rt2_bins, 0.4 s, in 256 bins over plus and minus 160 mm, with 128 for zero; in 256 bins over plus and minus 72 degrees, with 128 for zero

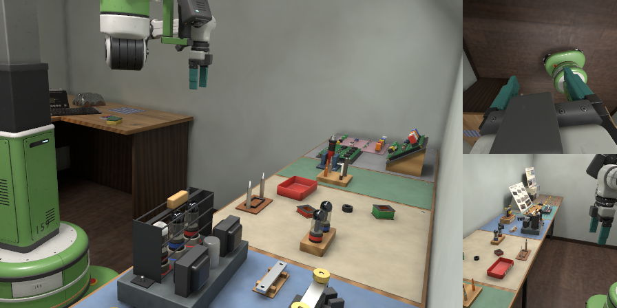R 468 283 308, 0 0 -100, 0 -100 0, 94. Base. Camera 939 -1058 452, -23 93 -27, 96 25 7

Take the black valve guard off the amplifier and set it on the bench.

0 148 124 112 128 128 121 109 128 128 128
